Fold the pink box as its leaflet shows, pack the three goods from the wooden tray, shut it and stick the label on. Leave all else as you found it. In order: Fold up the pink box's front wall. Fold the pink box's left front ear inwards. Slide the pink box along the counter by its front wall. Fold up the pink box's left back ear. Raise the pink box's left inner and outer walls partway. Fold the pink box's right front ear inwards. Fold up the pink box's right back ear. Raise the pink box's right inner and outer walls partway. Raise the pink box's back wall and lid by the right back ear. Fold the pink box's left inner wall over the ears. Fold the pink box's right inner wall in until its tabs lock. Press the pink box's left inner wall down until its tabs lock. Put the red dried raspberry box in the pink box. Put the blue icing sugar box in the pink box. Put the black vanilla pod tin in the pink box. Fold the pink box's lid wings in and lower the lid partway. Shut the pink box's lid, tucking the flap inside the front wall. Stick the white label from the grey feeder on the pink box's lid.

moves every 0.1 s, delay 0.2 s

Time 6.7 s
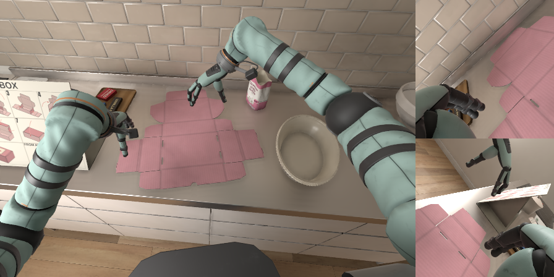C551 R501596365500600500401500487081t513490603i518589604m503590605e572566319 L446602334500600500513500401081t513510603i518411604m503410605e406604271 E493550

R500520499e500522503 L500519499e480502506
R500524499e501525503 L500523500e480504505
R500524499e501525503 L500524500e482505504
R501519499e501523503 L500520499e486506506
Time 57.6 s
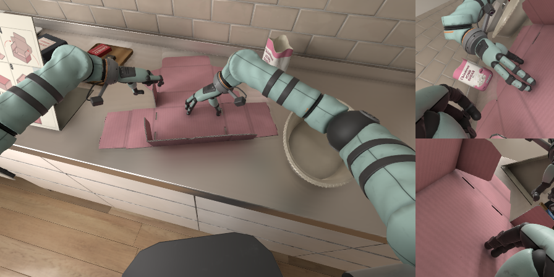C556 R498618358497600501400497506081t513492602i518589604m503589605e577579310 L455603365527591532407534483031t513491591i513430591m505464563e395572283 E493550

Rm499497501 L457513465488508500500
L459513467488507500500
L464518472490506500500e492506485
Rm500497502 L475527481494504500500e499515489
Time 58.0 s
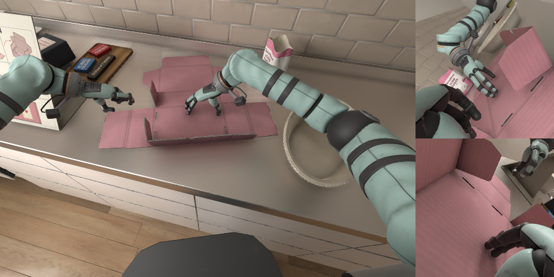C556 R498618358497600501400497506081t513492602i518589604m503589605e577579310 L436607349530594514406532488031t513491591i513430591m505464563e384571272 E493550

L485529489497502499500
L495519496499500498500
L501508500500500497500e505511499
L505503501e505510501
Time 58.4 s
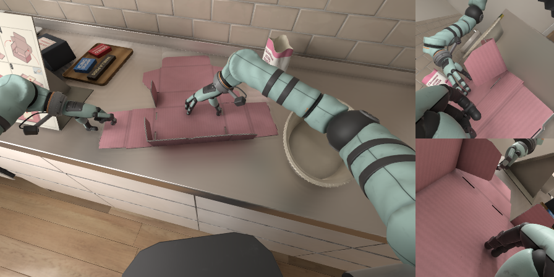C556 R499618358497600501400497506081t513492602i518589604m503589605e577579310 L424618339532595504406532490031t513491591i513430591m505464563e382575267 E493550

L508503501e505507501
Rt499502500 L509503501e504505501
L508503501
L505501501499500498500t501500500
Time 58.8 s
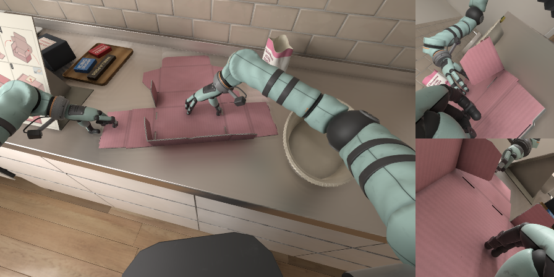C556 R499618358497600501400497506081t513492602i518589604m503590605e577579311 L426619339534594504406534490031t512491591i513430591m505464563e384578267 E493550

L502500501500500496500
L501498501501500494500
L501496500501500492500e504510499
Rt499503501 L501495500500500491500e505512499
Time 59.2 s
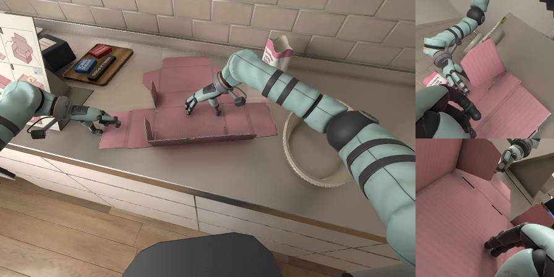C556 R499618358497600501400497506081t513492602i518589604m504589605e577580311 L427619339536593504407536490031t513491591i513430591m505464563e384579267 E493550

Rm499498502 L502493500500500493500e504509500
L504491501500500496500t500499500e503505500
L505489501e502502500
L507486501t500497500e502501501
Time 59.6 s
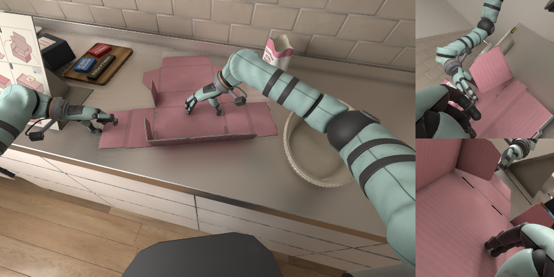C556 R499618358497600501400497506081t513491602i518589604m504589605e577579310 L427617339546589505412546491032t513492591i513430591m505464563e386583266 E493550

L511483501t500497499
Rm499499502 L514483502500500501500
Rt499502500 L516484502500500502500t500496499
Rm499500502 L519486502t500496499
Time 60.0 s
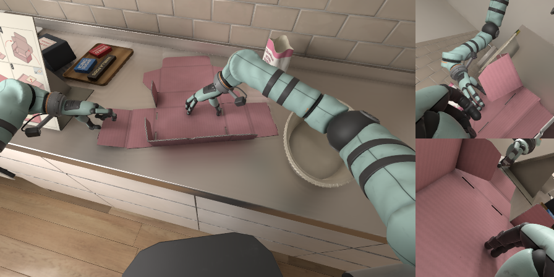C556 R499618358497600501400497506081t513492602i518589604m504589605e577579310 L429611339546588505412547490033t513493591i513430591m505464563e386583266 E493550

L512495502499501502500t500496499
Rm500501502 L494513500499501503500t500496499
Rt500501500 L483526499499500503500
L482530499499500505500
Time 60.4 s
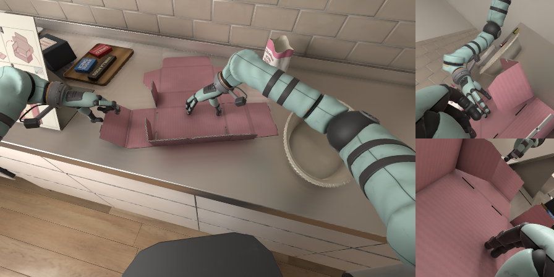C556 R499618358497600501400497506081t512493602i518589604m503589606e577580311 L433605340542590505410543491031t513490591i513430591m505464563e385580268 E493550

Rm499500501 L489525499500500505500t500499500
R501510499t500501500 L501515500t500502501
L511506502500500500500t500503501
L518500503500500498500
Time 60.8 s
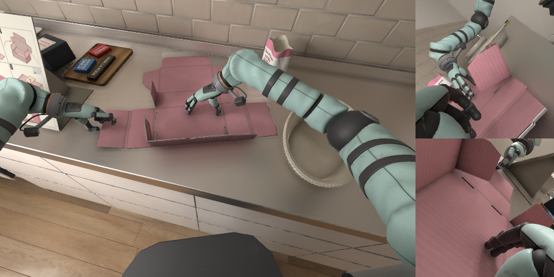C556 R498618358497600501400497506081t513494602i518589604m504589606e577579310 L425617339536593504407537490028t513488590i513430591m505464563e385582266 E493550

Rm499500500 L521493502500500495500
Rt501500500 L519485502501500491500
L518479502501500490500
Rm499501501 L519477502500500493500
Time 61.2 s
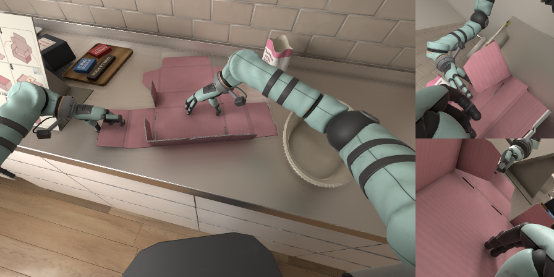C556 R499618358497600501400497506081t513494602i518589604m504590606e577579310 L432617340539592504409540490031t513491591i513430591m505464563e387585267 E493550

L520475503500500496500
L520473503500500499500t499499499
L523472503500500504500
L527472503499500510500
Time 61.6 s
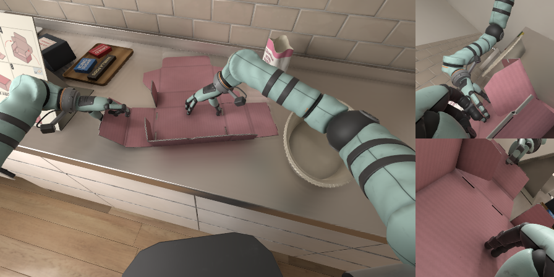C556 R499618358497600501400497506081t513493602i518589604m504589605e577579310 L440607340549587505413549491032t513491591i513430591m505464563e389585268 E493550

Rm499502502 L532475503498500512500
L536477504499500511500
L538480504500500508500
L537485504t501500500
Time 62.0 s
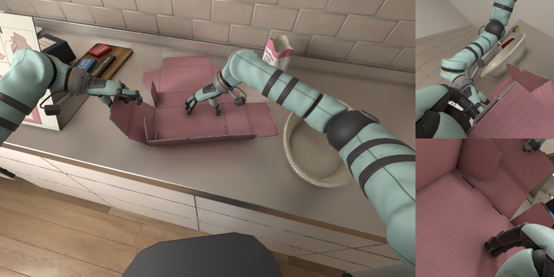C556 R499618358497600501400497506081t513493602i518589604m504589605e577579310 L451596342537593504408538490031t512490591i513430591m505464563e389577274 E493550

L534491504
L529496503m500500499
L521498502
Rt501500501 L509500501
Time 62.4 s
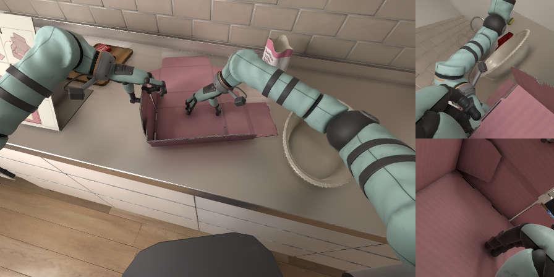C556 R498618358497600501400497506081t513494602i518589604m504590606e577579310 L467590343530595504405530490032t513491591i513430591m505463563e395573283 E493550

Rm498502500
Rt502500500
hold
Rt502500500 L500500501
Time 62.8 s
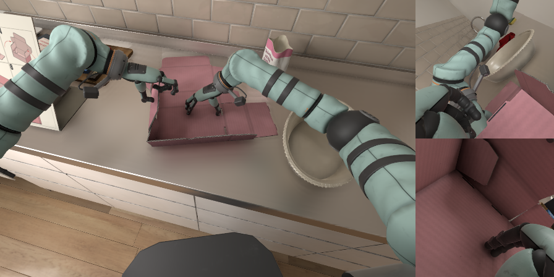C556 R498618358497600501400497506081t513494602i518589604m504589606e577579310 L473590344531595504405531490031t513491591i513430591m505463562e397573285 E493550

hold
hold
hold
Lt499500500
Lm501500501
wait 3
Rt503500500
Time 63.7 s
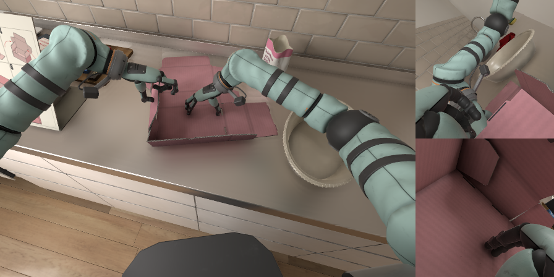C556 R498618358498600501400498506081t513494602i518589604m503590605e576579310 L473590344531595504405531490031t513491591i513430591m506463563e398573285 E493550

Rm499502501
hold
L497497500
L486490499m499500499
L478483498
L478478498
R502503499 L483477499499498501500t501503503i500496504e489481498
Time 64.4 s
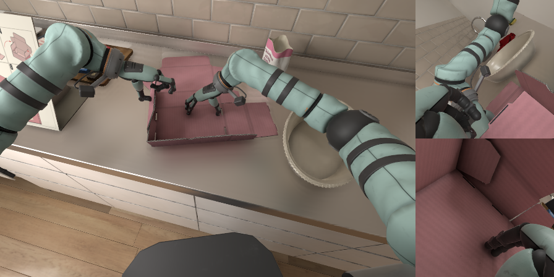C556 R498618358498600501400498506081t513494602i518589604m504590605e576579310 L470588343531595504405531490031t512491591i513430591m506463563e396572284 E493550

R507482499m498502502 L495482503497492504500t502510510i500491511
R513461497t500498501 L506488507496486506500t501513513i500486513
R520453489t498497501m500499500 L514493508496480508500t498516509i500486508
R527456480t497497501m501498499 L518495508496477510500t501511503i500492501
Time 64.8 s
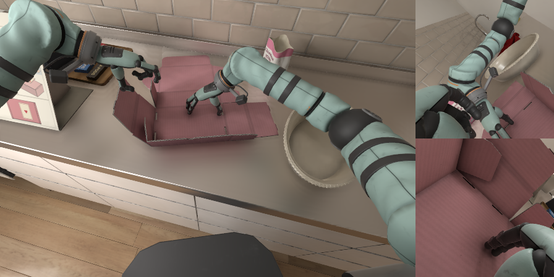C556 R500615357499600500400499506081t515493602i518589604m503592606e578577310 L464579343528596504405528484037t513494595i513426596m505463562e392564282 E493550

R532460475t498498500e533483491 L519497508496477510500t499505500
R534466473499501500500t499499500m501499499e534485487 L518499509496478509500t500503499
R531473470499505500500 L515503509497480508500
R526482468499510499500 L512510508497483507500t500501500
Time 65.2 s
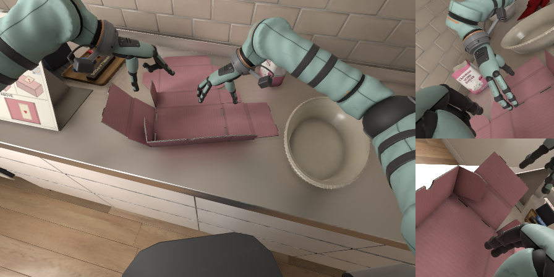C556 R511597350500600501400499506081t513490603i518589604m503590606e592568308 L469577347513599504413513452058t514509604i513414605m505463562e394555286 E493550

R519491465499516499500 L510523505498487506500
R514499463499521500500 L507534503499491504500
R512504461499523500500 L503541501499495502500
R510505464499521500500 L500539499
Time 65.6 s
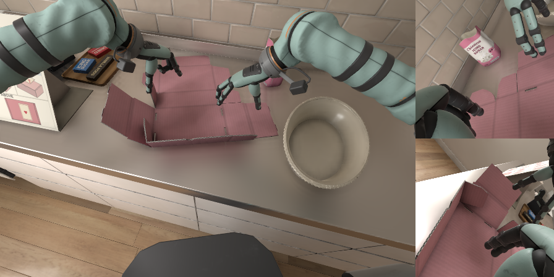C556 R522589337500600501402500522081t513489603i518589604m503590605e607562299 L475583351501600501428501431059t513511603i513415605m505463562e399551291 E493550

R505502479499512500500 L499522499
L499505499
L499500499
hold
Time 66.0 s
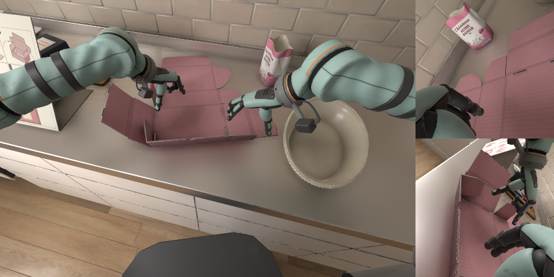C556 R527590324500600500412500548081t513489603i518589604m503590605e617557291 L475598352500600500431499428059t513510603i513415605m505463562e401559291 E493550

hold
hold
L500497498
L500497497
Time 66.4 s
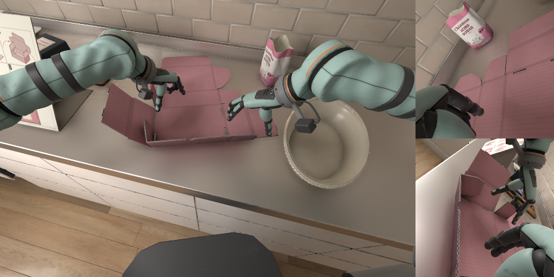C556 R527591323500600500412500548081t513489603i518589604m503590605e617557291 L475599352500600500431499428059t513510603i513415605m505463562e401559291 E493550

hold
hold
L500498499
hold
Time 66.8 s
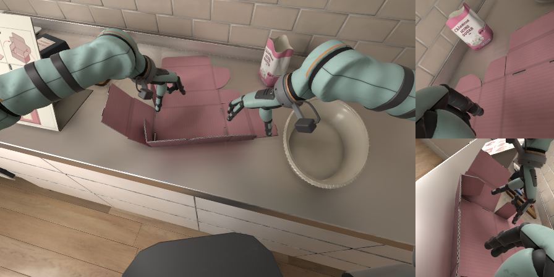C556 R527591324500600500412500548081t513489603i518589604m503590605e616557291 L476598351500600500431500428059t513510603i513415605m505463562e401559291 E493550

Li501496499m500500501
Li502496499m500499512
Li504496499m499489529
Li504498500m498464540
Lm499454531
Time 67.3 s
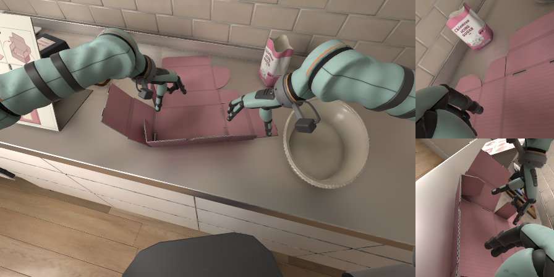C556 R527591324500600500412500548081t513489603i518589604m503590605e616557291 L476598351500600500431500428060t513510603i514412604m505464569e401559291 E493550

Lm500458515
Li501500500m500476502
Lm500489499
hold
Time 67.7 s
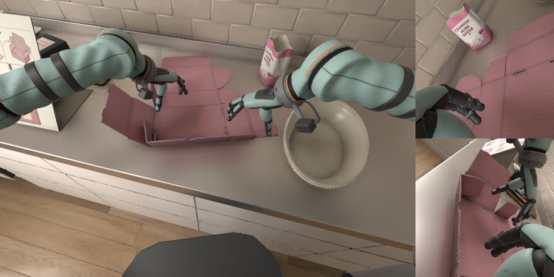C556 R527591324500600500412500548081t513489603i518589604m503590605e616557291 L476598351500600500431500428081t513510603i517411604m504417606e401559291 E493550

hold
Rm500499500
Ri499500500m500487500
Ri497500500m500460488
Ri496500500m501453471
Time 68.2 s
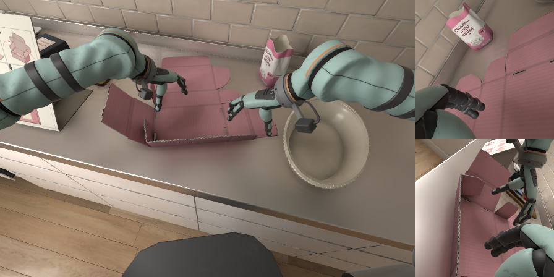C556 R527591324500600500412500548081t513489603i518589604m503589605e616557291 L476598351500600500431500428081t513510603i518411604m503411605e401559291 E493550

Ri496500500m502463460
Rm502484468
hold
hold
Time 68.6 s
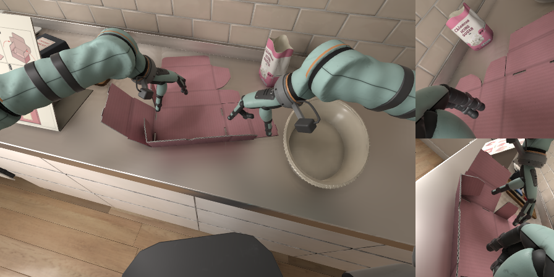C556 R527591324500600500412500548062t513489603i514589604m505539573e616557291 L476598351500600500431500428081t513510603i518411604m503411605e401559291 E493550

hold
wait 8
R499501499t500503501i500497501 L499502499
R499511499t500509500i500490499 L499517499
R499521500t500513496i500484491 L500533498
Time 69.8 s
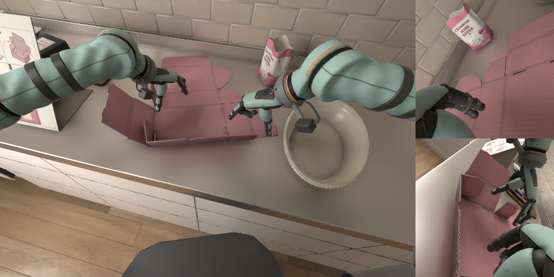C556 R527591324500600500412500548061t513489603i513589604m505537563e616558291 L476598351500600500431500428081t513510603i518411604m503411605e401559291 E493550

R498525501t500514490i500486488 L500540498
R498525501t500512487i500492488e496523497 L499539499
R498525502t500508497i500496500m500500499 L499530499
R498524504t500500497i500499498m500499500 L499519498
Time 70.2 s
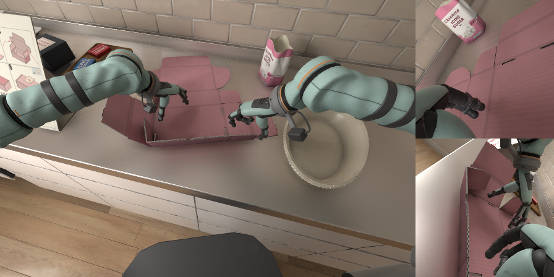C556 R526599324500600499412500548039t513503601i513572597m505537563e616563290 L476611351500600500431499428081t513510603i518411604m503411605e402566289 E493550

R498522509t500501497i500500499 L499511497
R498519516501499500500t500507498i501492496m500500499
R497508523501495500500t499499499i500500499m500501500 L500509500498500501500m501501502
R496497527500490500500t499501499i500499499
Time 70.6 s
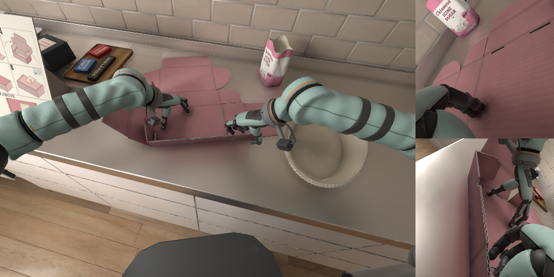C556 R525610327500600499412500548032t513508594i513569593m505536562e614572290 L475619352501600502431502428081t512510603i518411604m503409604e402572289 E493550

R492494525500487500500t499497498i499504500m500500501 Lt501500500m501501503
R487494521500485500500t499499498
R482495517501483500500t498499498 L499509499m501500503
R477498514501482500500t499500499 Lm502500502
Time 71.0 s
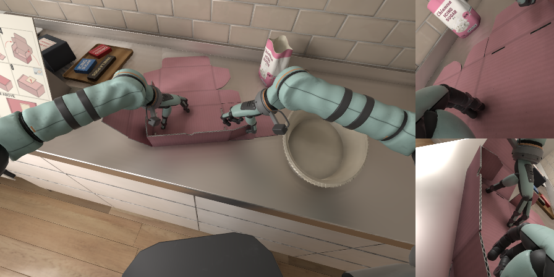C556 R523612338500600500407500536030t513509592i513567591m505537562e608573296 L476619352501600502431503428081t512511603i518411604m503410604e402572289 E493550

R473500509500483500500t499500499 Lm502500502
R472501503500483500500 Lt501499500
R472503497500484500500
R473504492500486500500t500500499
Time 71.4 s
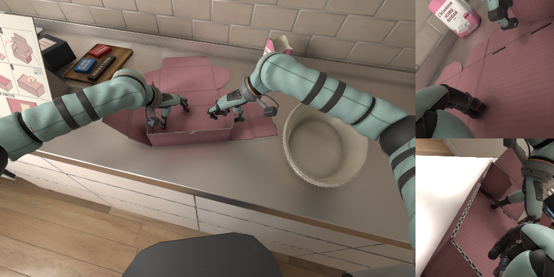C556 R513611344500600500400500510032t512509591i513569592m505537563e597574304 L476618352502600503431503428081t513511603i518411604m503411605e402572289 E493550

R477503489501491500500 Lm501500502
R482502487 Lt501498501
R486502486
R490502486
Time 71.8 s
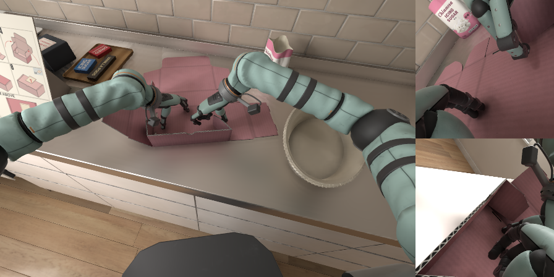C556 R502613340500600500401500489031t512509591i513569592m505537563e587576308 L476618352502600503431503428081t513511603i518411604m504410605e402572289 E493550

R495501491t501500499 Lt500498500
hold
Lm500500502
Lt500497501
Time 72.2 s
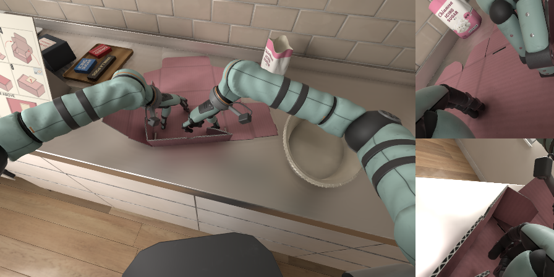C556 R497614335500600501401500489031t512510591i513569592m505537563e585577309 L476618352502600503431503428081t513511603i518411604m504410605e402572289 E493550

Lt501496501
hold
R500500502t501499499 Lt501495501
R501500503 Lt501495501m500501501
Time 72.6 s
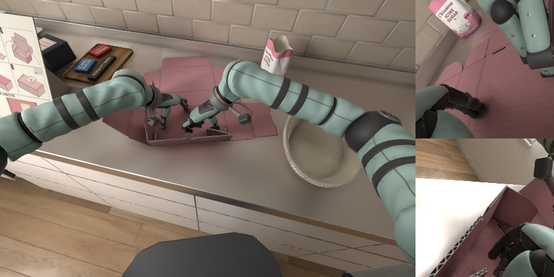C556 R497614335500600501401500489030t513510591i513569592m505537563e585578309 L476618352502600503431504428081t513511603i518411604m503410606e402572289 E493550

hold
Rt500498499 Lt501497500
hold
Lt500497500
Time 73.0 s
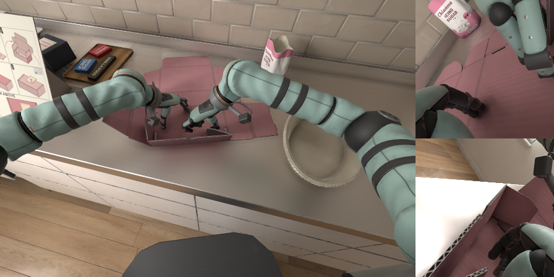C556 R497614335500600501401500489030t513510591i513569592m505537563e585578309 L476618352502600503431503428081t513509603i518411604m503409605e402572289 E493550

Lt500496501m500502501
Lt500496500
hold
Lm501502501
Lt500496501
hold
